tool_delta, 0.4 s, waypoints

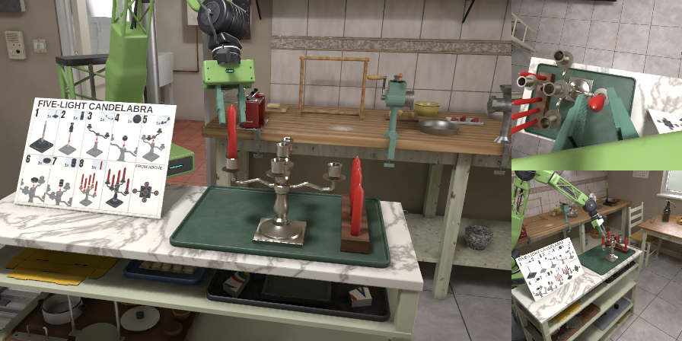R -48 242 966, 11 88 -46, -97 0 -22, 34. Base. Camera 511, 0 34 94, 100 -1 0

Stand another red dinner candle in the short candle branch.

R538480446494497513500 B500500500
